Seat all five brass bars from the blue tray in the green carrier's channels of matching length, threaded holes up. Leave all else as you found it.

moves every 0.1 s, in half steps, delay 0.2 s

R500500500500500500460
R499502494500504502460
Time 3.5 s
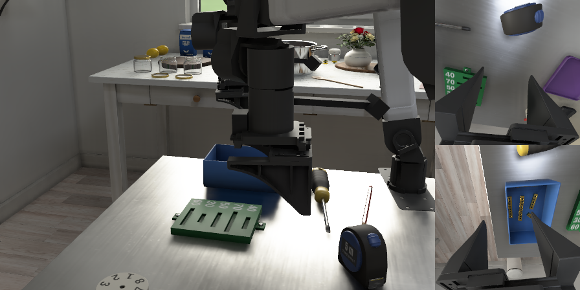C519 R527570485502600499489499401074 L531570400501600498489499401075

R496504486498508502460
R494506477497516505477
R488510463497524507500
R487514456495530507500
R485514454493534505500
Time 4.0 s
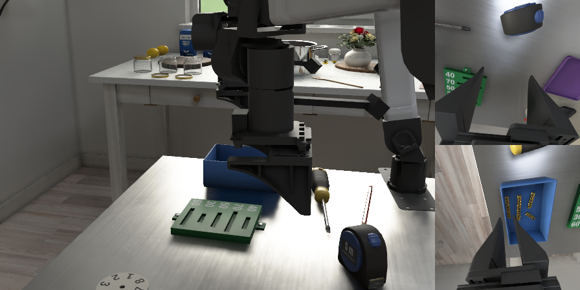C519 R525571480499600497478497403019 L531570400501600498489499401075

R487512457493532505500
R490510461495528505500
R493508469497520505500
R494506477496514503500
R498502486498508502500
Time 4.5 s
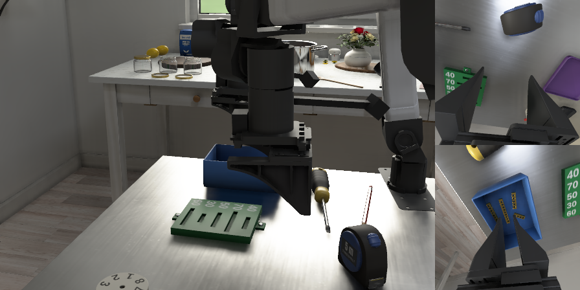C519 R523574471495600494457492410019 L531570400501600498489499401075

R499500492498504502500
hold
hold
R500502498500500500500
R498514498502500498500
R493532497504502497500
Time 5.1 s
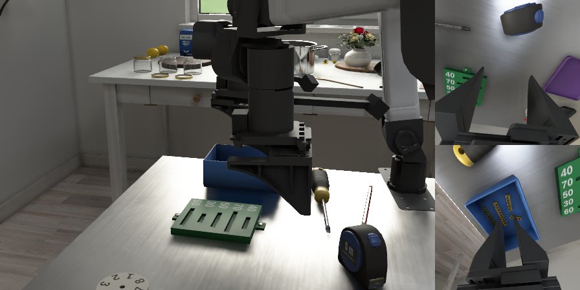C519 R523574470495600493455491411019 L531570400501600498489499401075

R488552498507502495500
R486564498509502494500
R486568498509502494500
R488562500507502495500
R492550499
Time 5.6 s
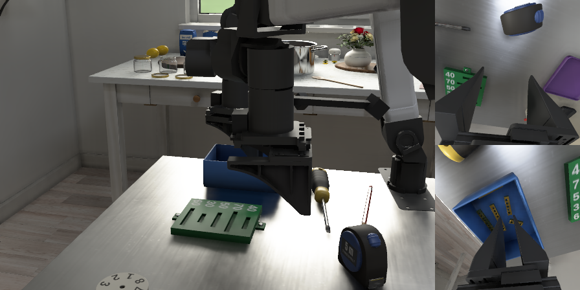C519 R520585470497600498454497411019 L531570400501600498489499401075

R496536501502502498500
R502526500
R502518500
hold
hold
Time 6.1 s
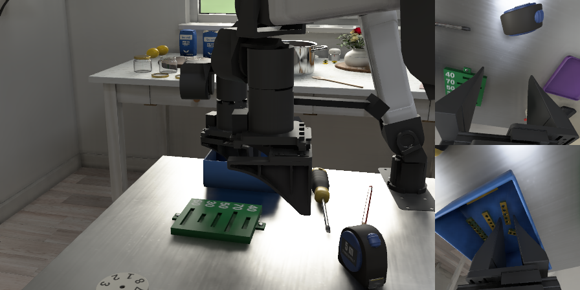C519 R519593470498600500452499412019 L531570400501600498489499401075

R502506500502500498481
hold
R500506500
hold
hold
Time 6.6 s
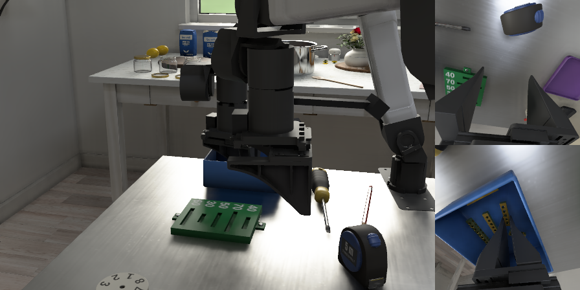C519 R519593470499600500453500412008 L531570400501600498489499401075

hold
R498490500502500500500 L496496501506504501460
R498472498 L490492500511508502460
R495442495498500502500 L488488500519514505462
R492418489496502503500 L484486499526520508500
R487418470488510500500 L482482499530524511500
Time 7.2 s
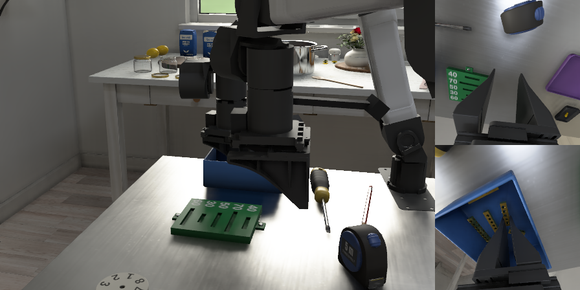C519 R519589470500600500453500412008 L530569400500600504484504401031

R486438450481520495500 L480482501530526513500
R486460435474526492500 L482482501529526516500
R485476430472526490500 L484484501527526516500
R482486428472526488500 L484482499527526516500
R480488426474526488500 L482482499525526518500
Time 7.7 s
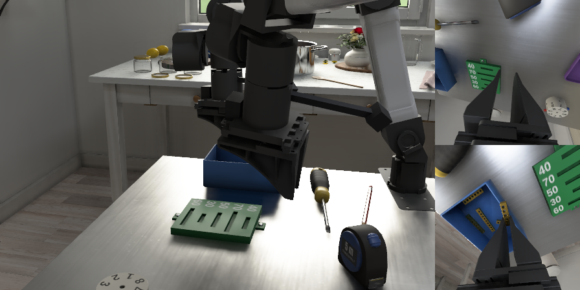C519 R516576459502599485440489421008 L526566400493596528463523410024

R480488426475526486500 L483482497525524520500
R482488428475526484500 L484482499524524523500
R484488428475526482500 L484482499524524525500
R485486430475526480500 L484482499522524525500
R484486428476526477500 L483482497522524525500
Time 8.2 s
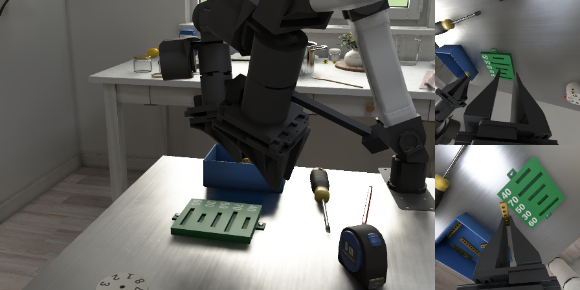C519 R511573441508592462422483440008 L521562400484585550440531427024

R485486430478524475500 L484482499521524527500
R485488431478524475500 L484484499521522529500
R485486431478524473500 L484484499521522529500
R485484431479522473500 L483484497519522529500
R485482431482520475500 L483484497517520532500
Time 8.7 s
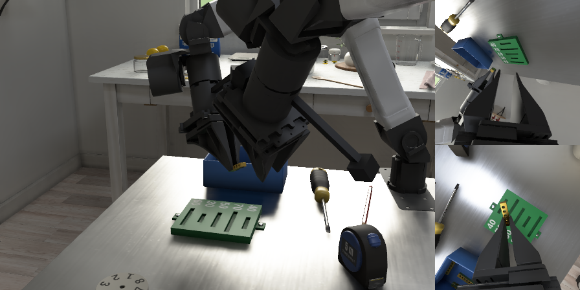C519 R508570425516581444409491460008 L517558400477572566421527444024

R493476440487514480500 L486486498517520532500
R501470453492510487500 L486486500517518532500
R503474469495504495500 L484488503516518534500
R503484481 L485490504514516534500
L488502514510514527500
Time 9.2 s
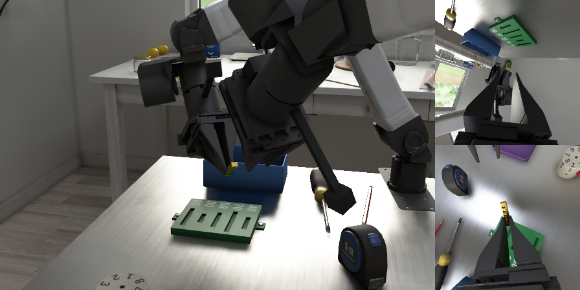C519 R507565414520575437405499468008 L513555400471556578409510459024

R501490496 L491512522507510517500
L491510522
L493504519503502504500
L496502513
hold
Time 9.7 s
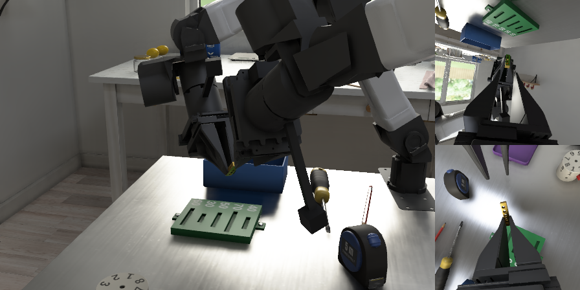C519 R507565414520575437405499468008 L511556404470549582407503464024

hold
hold
L496506511502500502500
L495512519
L494516523505500503500
L494516523505500503500
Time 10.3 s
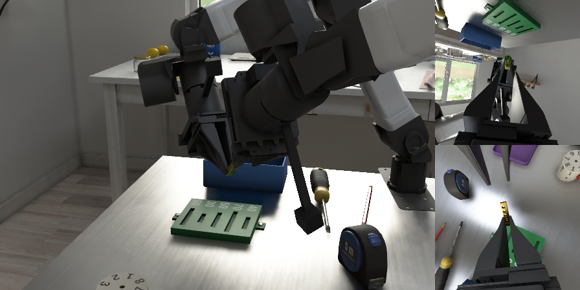C519 R507565414520575437405499468008 L511557406470548582407502464024

hold
hold
hold
L497504509
L494502513500500500500
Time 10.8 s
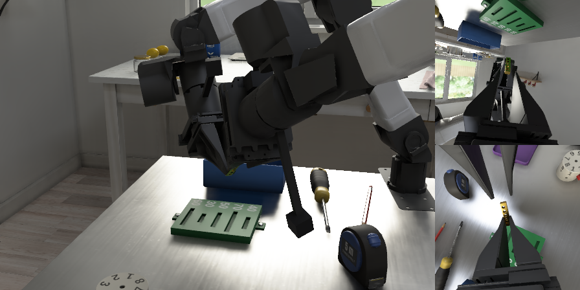C519 R507565414520575437405499468008 L510559409469546583406501465024

L491502520
L491500520
L493500517
L494498513
L495498509
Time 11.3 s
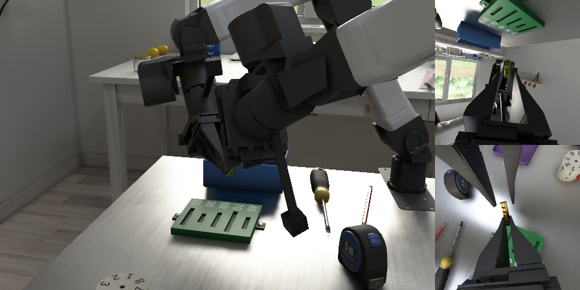C519 R507565414520575437405499468008 L508560412469546583406501465024

hold
hold
L499498504500500502476
hold
hold
hold
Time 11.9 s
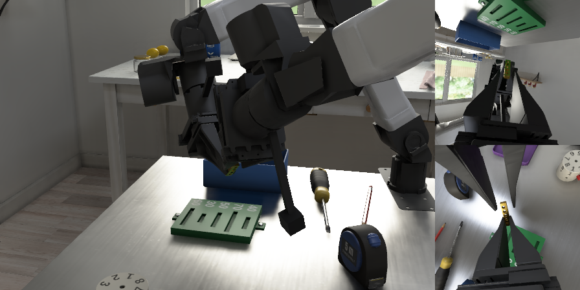C519 R507565414520575437405499468008 L508560412469546583406501465008

R501490496498500500522
hold
hold
hold
R500492498498500502500 L496498503499502506500
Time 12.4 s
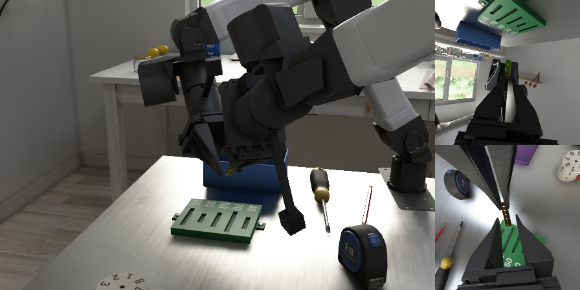C519 R507565413521575437405499468030 L508560412469546583406501465008

R498498502503496506500 L496498503490514528500
R497504505507490507500 L496498503482530555500
R493502507510488511500 L498498502474542577500
R492498503510490511500 L502498500469546586500
R498496502510490513500 L500494500470548590500
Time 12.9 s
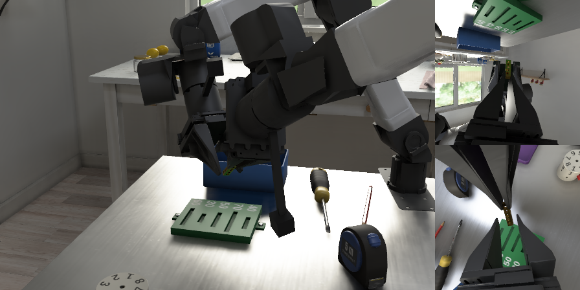C519 R507566414520577440406497465030 L508560413469546583405477478008

R500494500510490513500 L500492500470550592500
R500488500510488513500 L498492500468550592500
R500482498510488515500 L500494502470548590500
R502480498510488515500 L500494502474542577500
R504484497508490513500 L502494500480534564500
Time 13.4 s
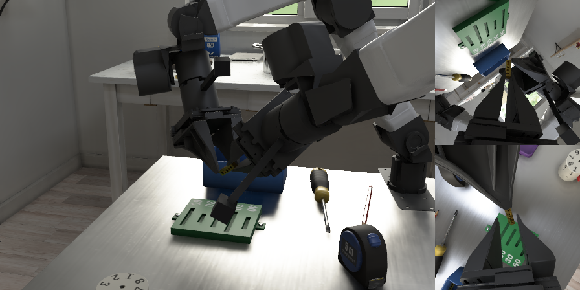C519 R506564415518583447410492457030 L508561412469547583445420525008

R502490498506494509500 L500492502488522538500
R502492500503496506500
R500494500 L502492502501504506500
L502494502
hold
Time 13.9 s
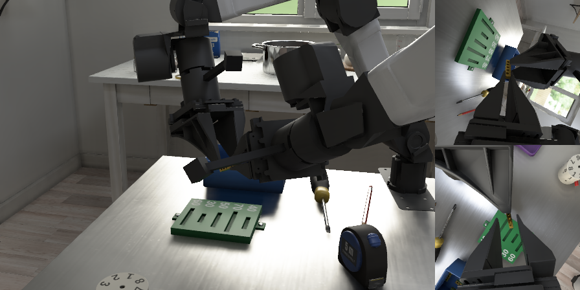C519 R507563414515587452413488451030 L507560412469547583482411543008

R500494500500500502470
hold
R502496498
hold
L500494500500500502516
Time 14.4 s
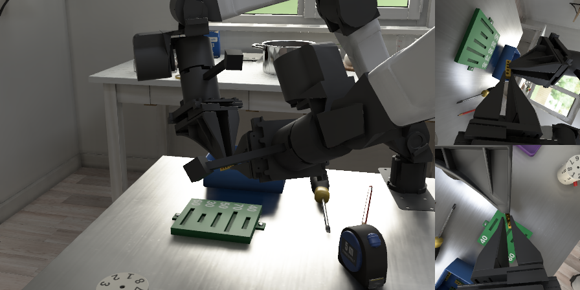C519 R506562414514587452413487452006 L508560413470546583482411543008

hold
hold
hold
R502496502502498502500 L497494496
R499498504505496505500 L499490484500498502500
R493500507506494511500 L503486469500498500500
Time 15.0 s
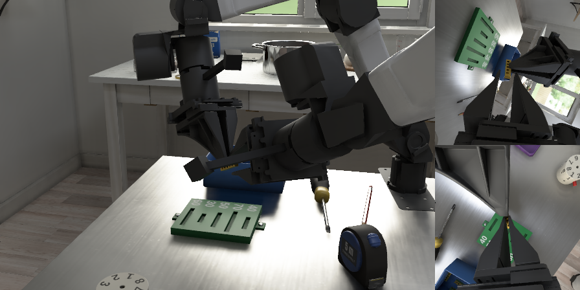C519 R506563414514587452413488452005 L508560412469546583483411543024

R488502514513490518500 L509482442501496494500
R485506519518488523500 L514480421504492487500
R483510523520486525500 L518486410507486479500
R483512523520486525500 L517494414509484470500
R485510521520486521500 L512496435511482466500
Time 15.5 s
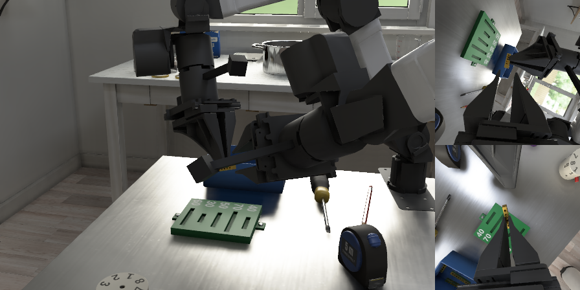C519 R504565418506593463419483444005 L510556399468546583475411539024

R488508516515484520500 L509496456512480464500
R494502511510460523500 L508496474512480464500
R497498505506432525500 L504498485512480464500
R496494499504410528500 L501498494512480464500
R496498499503400530500 L500498498512480464500
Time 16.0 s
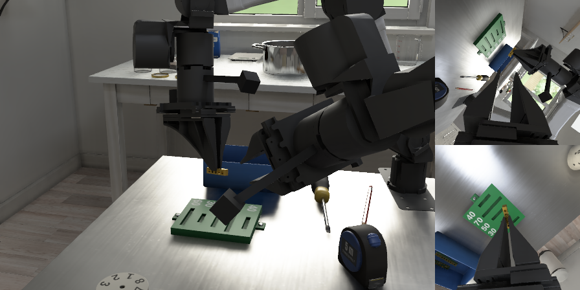C519 R502567421497596473440477423005 L512555389468547582445420525024

R500502500505396530500 L498500500512480462500
R500504502505394530500 L498500500512480462500
R500504500504392528500 L500498500512480464500
R498502500504392528500 L500498502512480464500
R500500500505394530500 L498498502512480464500
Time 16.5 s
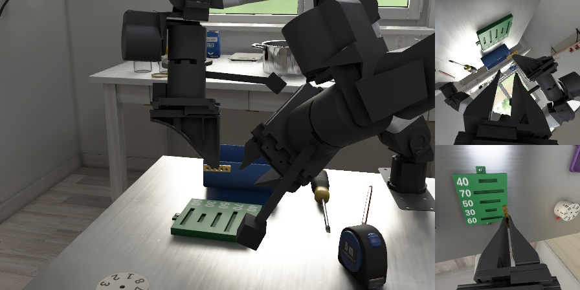C519 R501567421496596473523474406005 L512555389469548582422438506024

R500500498505398530500 L496498503512478464500
R500500498504410526500 L498498500512478464500
R502498500503428522500 L498496500514480463500
R512506500507452517500 L498496500512480464500
R524516500513470516500 L498498500512480464500
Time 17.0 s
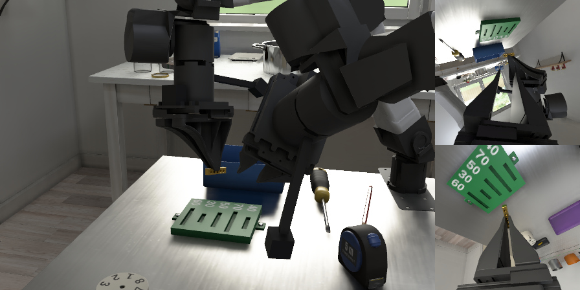C519 R501568421497596473586489450005 L511555389469548582408464486024

R540530500517478518500 L498498502513480466500
R551540500519480519500 L498498500513480466500
R551548502519482519500 L498498500511482468500
R543552501517484518500 L498498500510486472500
R527550502512490510500 L498500500507490481500
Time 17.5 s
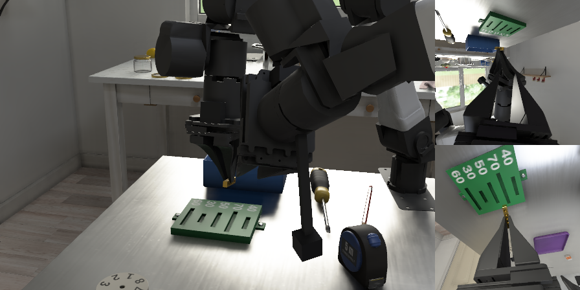C519 R509574421490598484594504466005 L511555389469549582405490470024

R512544502 L500498500504492487500
R502528500 L500498502
R500518500
hold
R500506502502498500500
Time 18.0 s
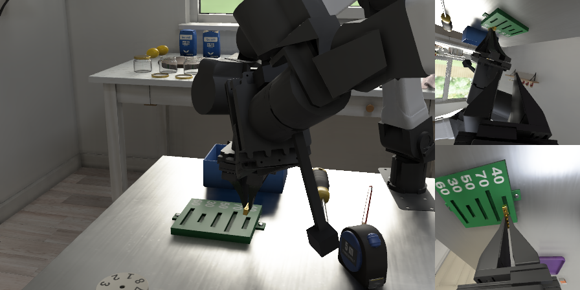C519 R514584421485598489595512472005 L511555389470549582407503464024

hold
hold
R497508505
R493514507500500500500
R493518505498500502500
R493518505498500502500
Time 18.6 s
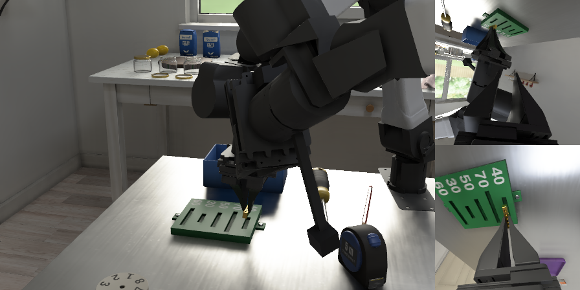C519 R513585421484598488595512472005 L511555389470549582407503464024

R494520503
R496518501
R500518500
R502518500
R506516499
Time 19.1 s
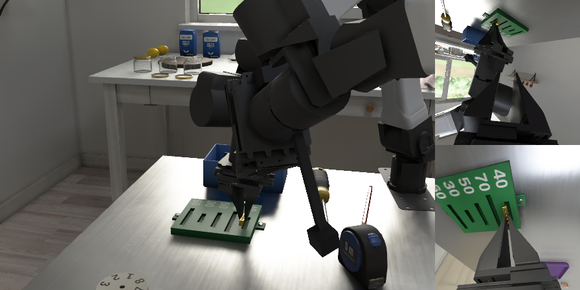C519 R512588421483598488595513472005 L511555389470549582407503464024

R512512496498500500500
R515512496498500500500
R520514497
R522514501
R525514502
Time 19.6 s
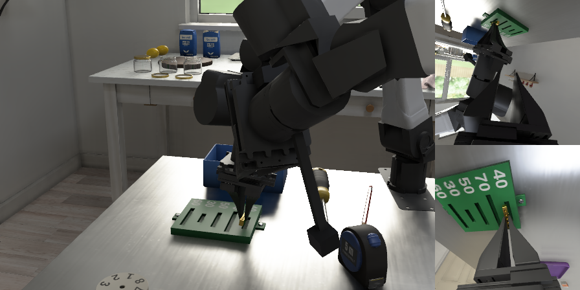C519 R513588421480597487595516472005 L511555389470549582407503464024

R524514508501500492500
R521516517
R519518519501498484500
R518520522504498477500
R514522522510500474500
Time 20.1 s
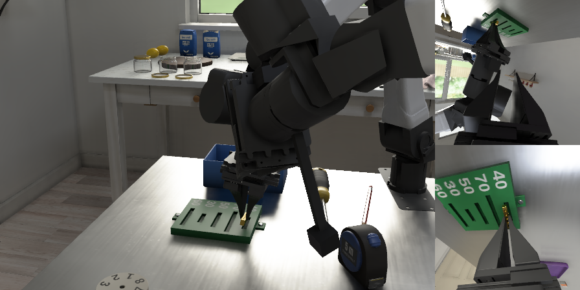C519 R513588422480597485595515473005 L511555389470549582407503464024

R510524523516502475500
R511526518521502476500
R510528513523500478500
R509528509522500484500
R507528507518502487500
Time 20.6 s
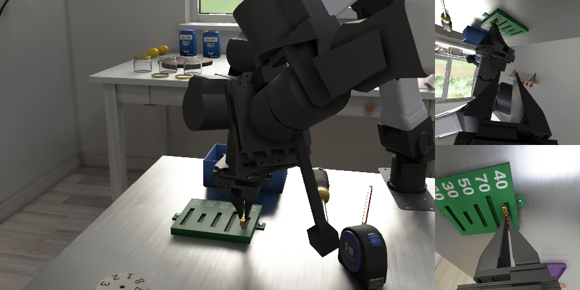C519 R512589422493600493597506475005 L511555389470549582407503464024

R505528505
R504528501
L498498500
hold
R505526503503500495500
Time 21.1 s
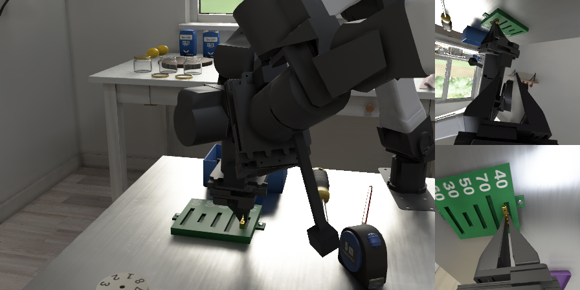C519 R512589421495600499597505474005 L511555389470549582407503464024

hold
R505524503
R501510504498502500500
R498494502493502507500
R500486500486502512500
R498480500482502517500
R496478499482502517500
R493480497486502514500
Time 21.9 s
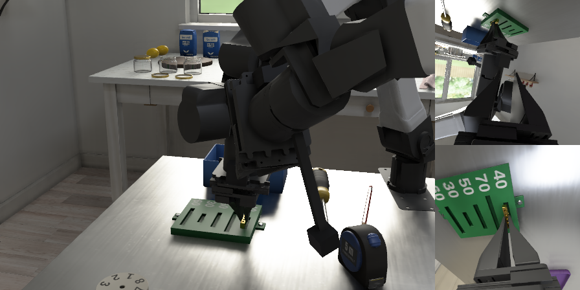C519 R513588422489599493596508473005 L511555389470549582407503464024

R495488497
hold
hold
R502504500498500502500
R504508497496498503500
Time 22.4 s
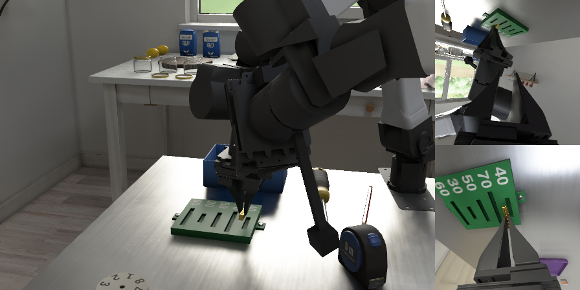C519 R512585422483598487595513472005 L511555389470549582407503464024

R504516499498500500500
R500522500500500498500
R498520502
R502518498
R505516495500498500500
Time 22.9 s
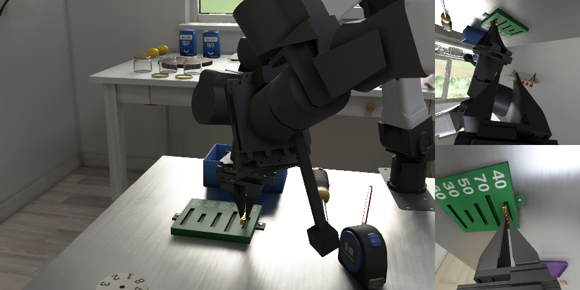C519 R512588422483598487595513472005 L511555389470549582407503464024

R507512495498500500500
R514512496498500500500
R518512497
R522512499
R524512500
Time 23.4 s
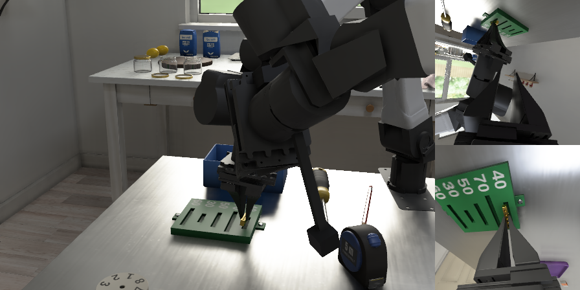C519 R513588421480597486595516472005 L511555389470549582407503464024

R523514506
R519514515
R515516518502500486500
R513518520505500479500
R510520523510500474500
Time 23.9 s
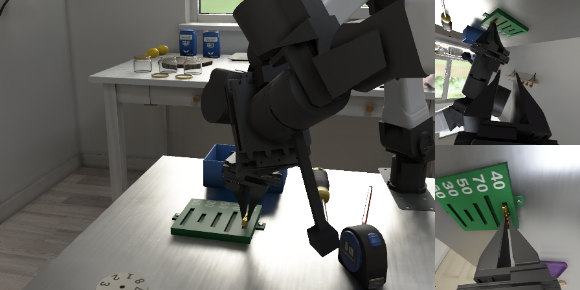C519 R513588422479597485595517472005 L511555389470549582407503464024

R509520521514500475500
R509522517521500478500
R508524513523500480500
R507526509522500484500
R505526507518500489500
